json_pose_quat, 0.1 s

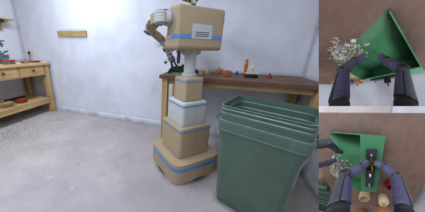R 449 -171 976, 0 0 -100, 68 -73 0, 9, tips 0 -13 146, 0 12 146. L 354 -84 911, -1 -49 -87, 100 -1 0, 30, tips 0 23 146, 0 -23 147. Base. Camera -1217 902 1116, 85 -43 -32, -45 -89 2
{"right": {"position": [0.449, -0.171, 0.976], "rotation": [0.000, 0.931, 0.365, 0.002], "gripper": 0.009, "thumb": [0.000, -0.013, 0.146], "index": [0.000, 0.012, 0.146]}, "left": {"position": [0.354, -0.084, 0.911], "rotation": [0.179, 0.687, 0.680, -0.181], "gripper": 0.030, "thumb": [0.000, 0.023, 0.146], "index": [0.000, -0.023, 0.147]}, "base": [0.000, 0.000, 0.000]}

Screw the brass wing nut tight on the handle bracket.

{"right": {"position": [0.449, -0.171, 0.973], "rotation": [-0.002, 0.922, 0.387, 0.007], "gripper": 0.000, "thumb": [0.000, -0.003, 0.141], "index": [0.000, -0.003, 0.140]}, "left": {"rotation": [0.179, 0.687, 0.681, -0.182], "index": [0.000, -0.024, 0.147]}, "base": [0.000, 0.000, 0.001]}
